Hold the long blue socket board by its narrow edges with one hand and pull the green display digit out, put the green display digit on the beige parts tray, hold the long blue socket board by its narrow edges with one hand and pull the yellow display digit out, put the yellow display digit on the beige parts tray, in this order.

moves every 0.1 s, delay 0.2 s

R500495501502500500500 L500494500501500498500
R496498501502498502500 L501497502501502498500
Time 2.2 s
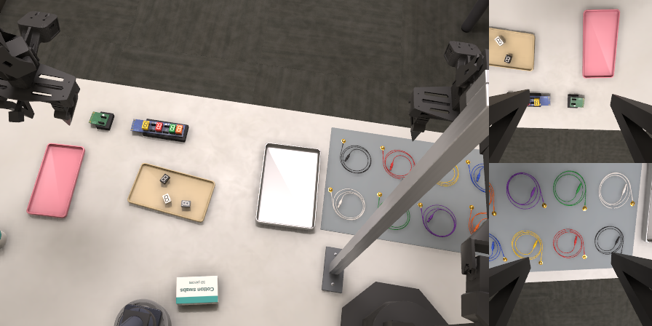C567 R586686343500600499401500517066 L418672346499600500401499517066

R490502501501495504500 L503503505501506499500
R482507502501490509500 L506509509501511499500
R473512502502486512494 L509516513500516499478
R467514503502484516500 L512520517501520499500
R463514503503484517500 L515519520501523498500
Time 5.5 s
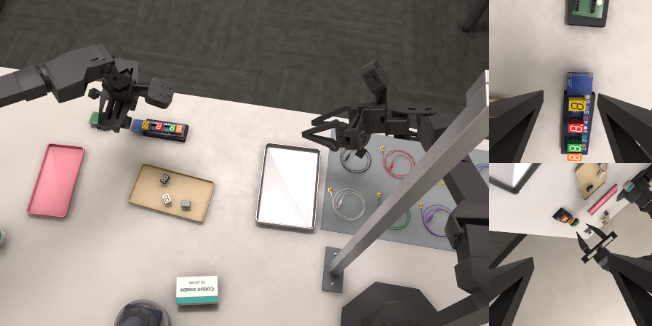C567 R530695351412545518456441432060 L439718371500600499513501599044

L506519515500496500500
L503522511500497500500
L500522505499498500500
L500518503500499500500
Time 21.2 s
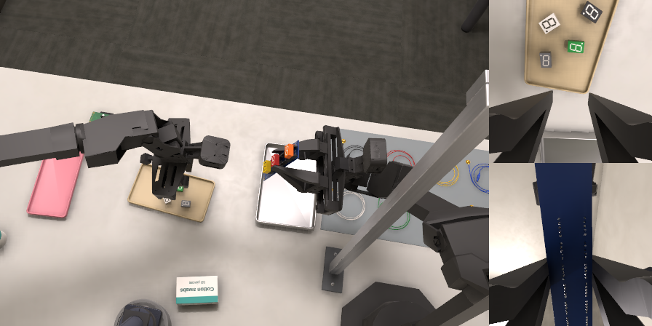C567 R510672323407464500501498400026 L475709334525597497509501600029

L528424489499499467500
L527423488499499467500
L526421488499498466500
L526421487499498466500
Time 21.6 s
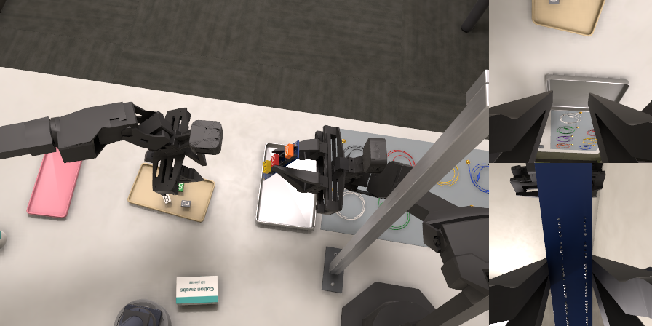C567 R510672323407464500501498400026 L484695331552585496508501600029

L526422487498498466500
L527427487498498468500
L534448490498498471500
L539470492498498476500
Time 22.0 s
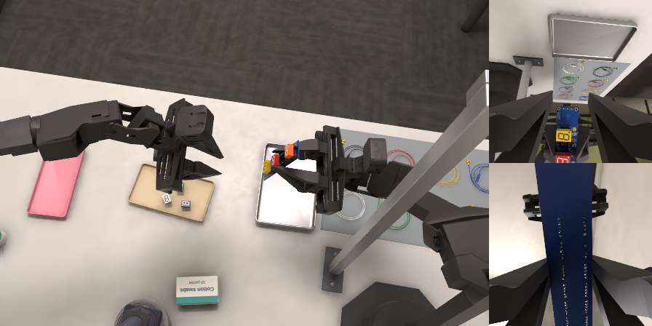C567 R510672323407464500501498400026 L493680328575566495506501600029

L537485495499499481500
L531498497499499488500
L520497499
L512492499
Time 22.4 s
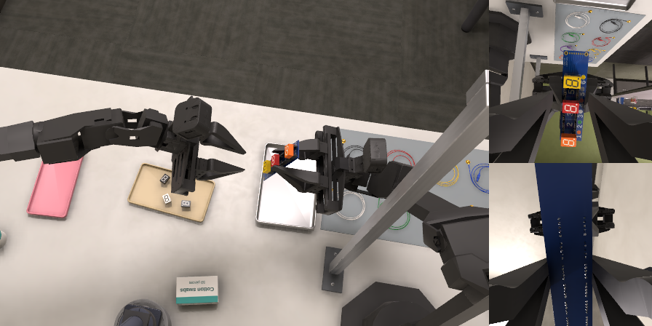C567 R510672323407464500501498400026 L503674326588547495505501600029

hold
hold
L505488500501500496500
L506488500
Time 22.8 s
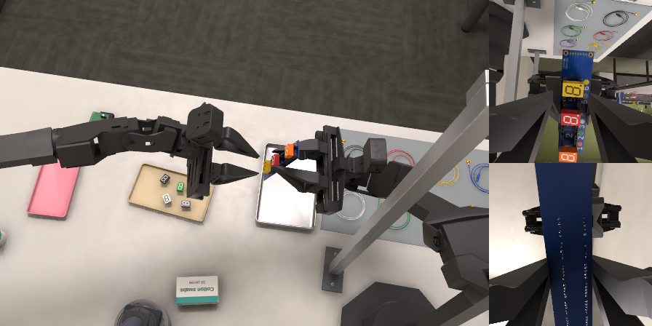C567 R510672323407464500501498400026 L507675326589545495504502600029

L508490501
L509491501501500496500
L510492500501500495500
L510492500
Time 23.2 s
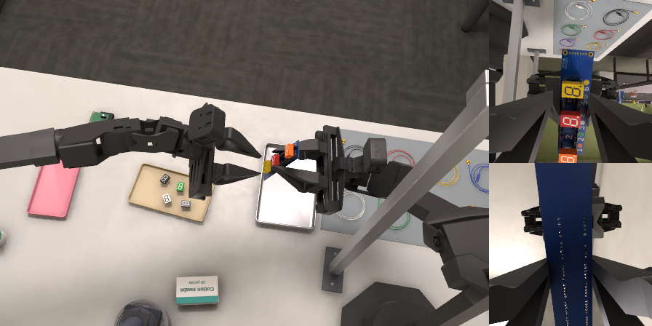C567 R510672323407464500501498400026 L508676326589545495505502600029

L508491499
hold
hold
hold
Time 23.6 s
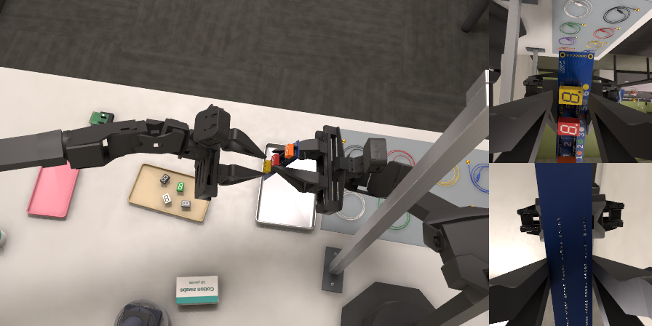C567 R510672323407464500501498400026 L510677327590543495505501600029

L503487500500500497471
hold
hold
hold
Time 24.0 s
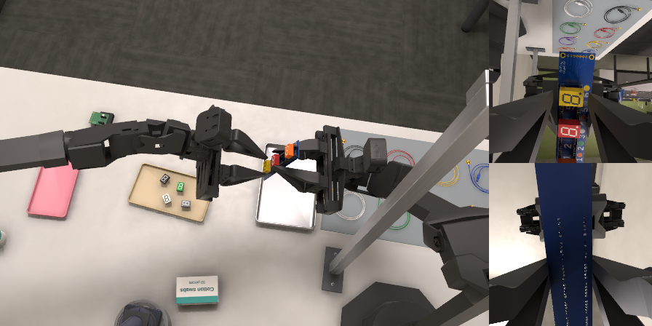C567 R510672323407464500501498400026 L510677326590543495505502600019

L501486499501500497500
L494476500501500496500
L488467501501500495500
L484464501501500494500
L482463502
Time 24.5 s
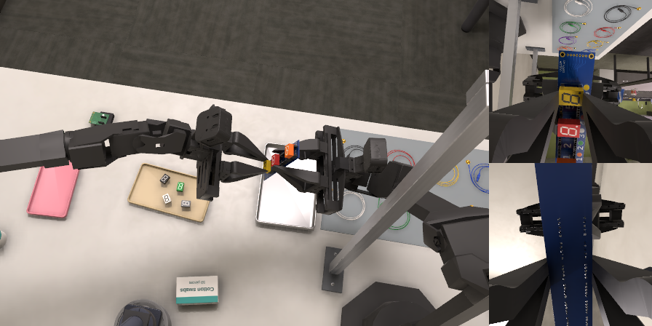C567 R510672323407464500501498400026 L510677326590543495505502600018

L482463504502499494500
L484464503
L485464502
L486463501
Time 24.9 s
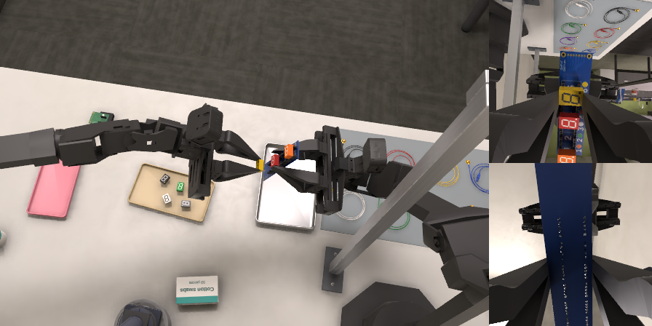C567 R510672323407464500501498400026 L506676327590543495505502600018

L488464501
hold
L492467501
hold
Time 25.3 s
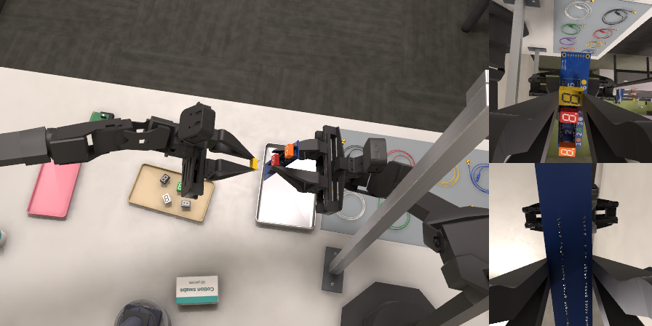C567 R510672323407464500501498400026 L504675327590543495505501600018

L492467501
L484465501501500495500
L474465501501500496500
L465471503502500502500
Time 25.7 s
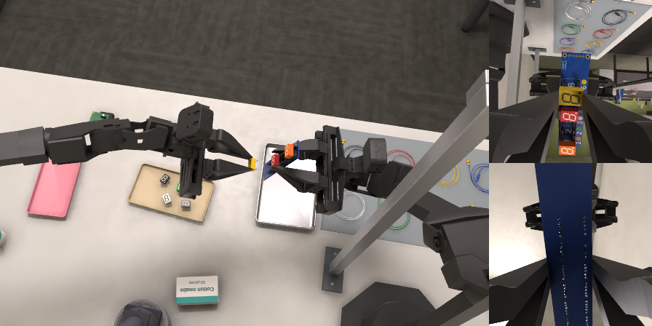C567 R510672323407464500501498400026 L503675327590543495505502600018

L461481504502500509500
L466499506502501516500
L474515508503501520500
L480523510504501522500
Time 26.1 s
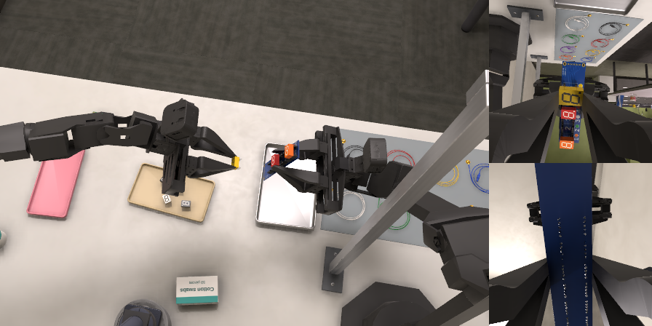C567 R510672323407464500501498400026 L495676327585552494505502600018

L485525512504501523500
L487532512504501525500
L487535511503501526500
L487533509503501526500
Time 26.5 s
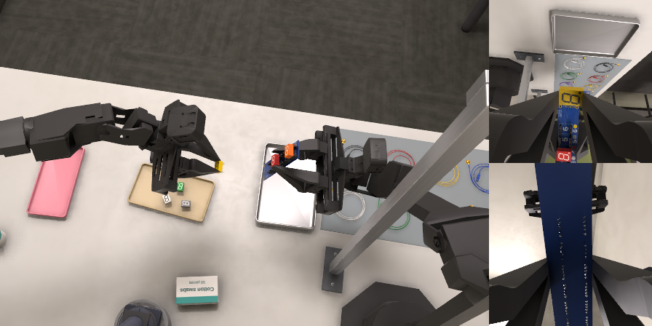C567 R510672323407464500501498400026 L489687330568573495506501600018

L487532508503502526500
L487532507503502526500
L487532507503502526500
L486533507503502526500
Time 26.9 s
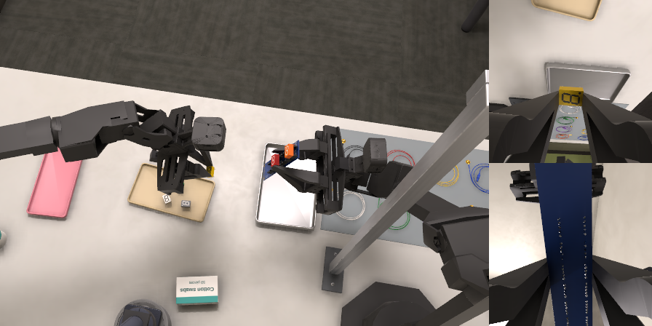C567 R510672323407464500501498400026 L484699332544590496507501600018

L486534507503502526500
L488536507503502524500
L490535505503502522500
L494530503502501517500
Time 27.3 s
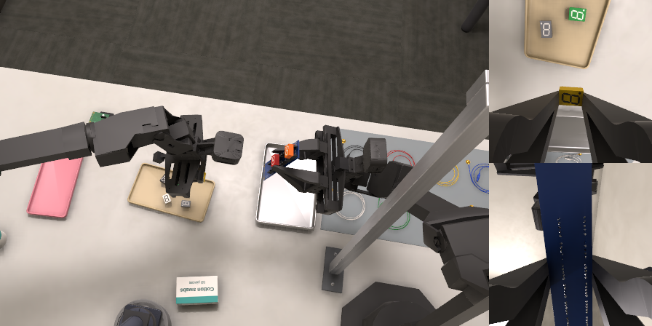C567 R510672323407464500501498400026 L479712335516599498509501600018

L497521501502501511500
L500510500501500505500
L502501500
hold
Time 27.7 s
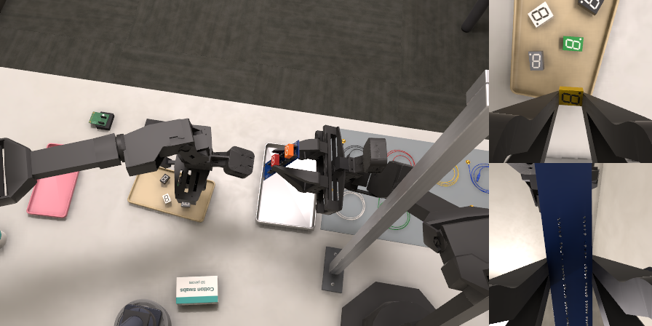C567 R510672323407464500501498400026 L476722335499600499510501599018

hold
L502501499501500499500
L500510498500500500500
L500516498
L499518497
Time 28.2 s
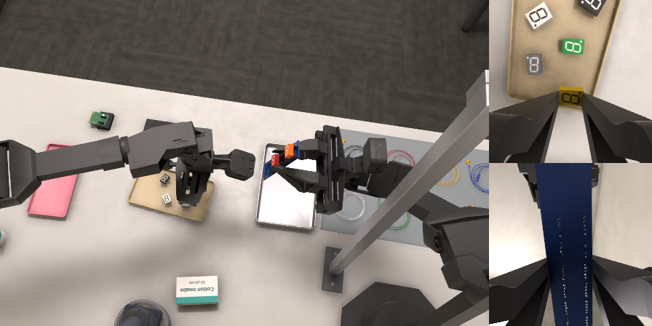C567 R510672323407464500501498400026 L476723336498600499510501599018

L500514497
L501509498
L502504498
hold
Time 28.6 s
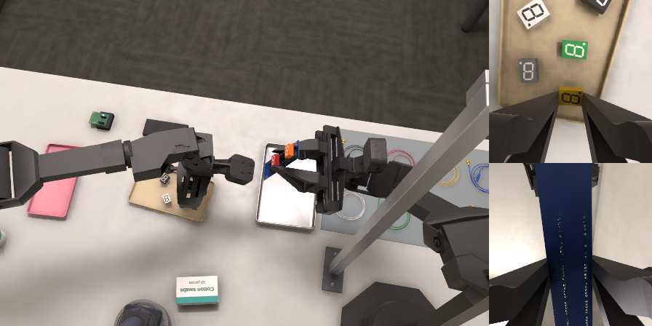C567 R510672323407464500501498400026 L476729335498600499510502599018

hold
L502499498500500499511
hold
hold
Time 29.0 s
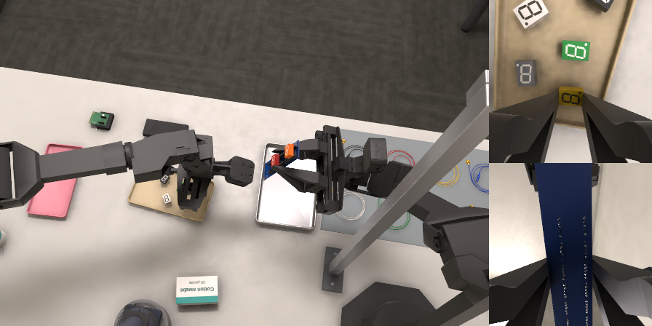C567 R510672323407464500501498400026 L476730335498600499510502599018

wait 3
L504473499501500496500
L506450500502500492500
L509435500501500486500
L515422500501499479500
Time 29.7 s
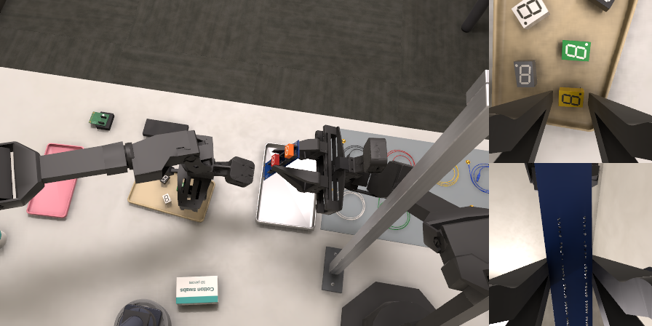C567 R510671323407464500501498400026 L475730335497600499510502599029

L519419499500499473500
L520425497500498469515
L521430496499498468500
L521431495499498467500
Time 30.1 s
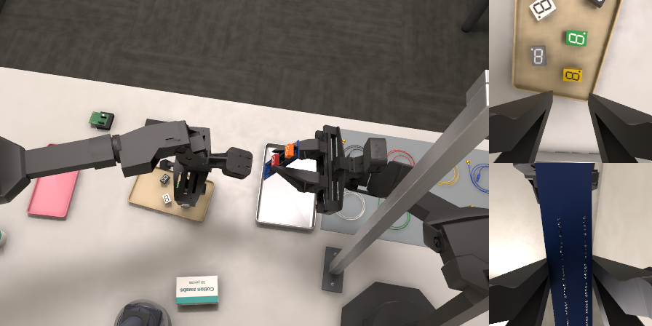C567 R510671323407464500501498400026 L479717334511599498510501600029

L521431494499498467500
L520431494499498466500
L520430494499498466500
L519430494500498466500
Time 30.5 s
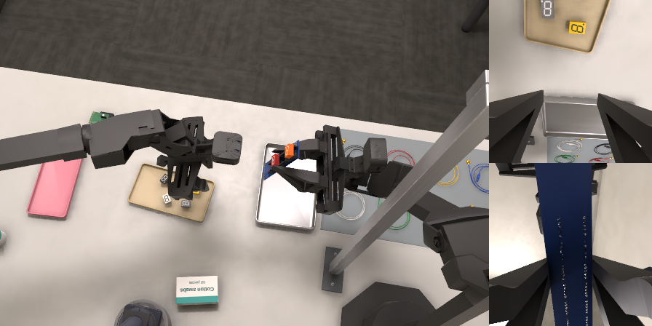C567 R510671323407464500501498400026 L485705332539592496508501600044

L519430493499498466500
L518430492499498466500
L518430490499499467500
L519434491499499467500
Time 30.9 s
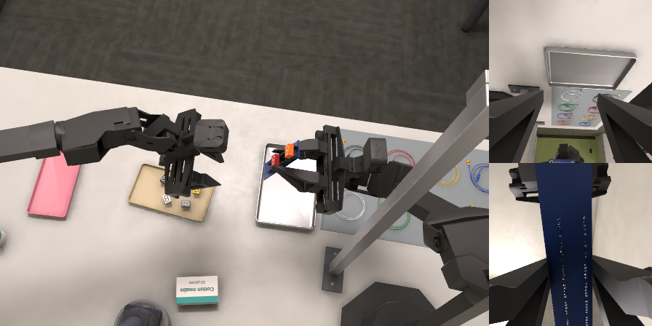C567 R510671323407464500501498400026 L492693330565576495507500600044

L527450491498499470500
L534468494498498474500
L533482496498498480500
L528496497498498487500
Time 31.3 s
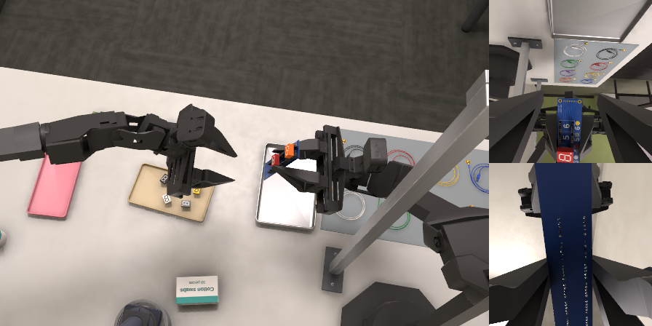C567 R510671323407464500501498400026 L499681328584554494507500600044

L519497498
L511492499499499494500
hold
hold
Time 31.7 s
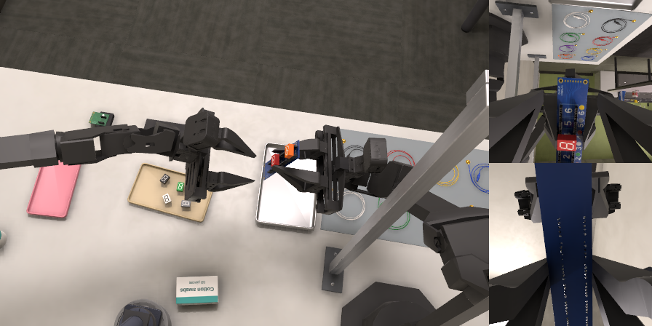C567 R510671323407464500501498400026 L506682327590543494506501600044

L507490500
L510492501
L514493501
L515494500501499498500
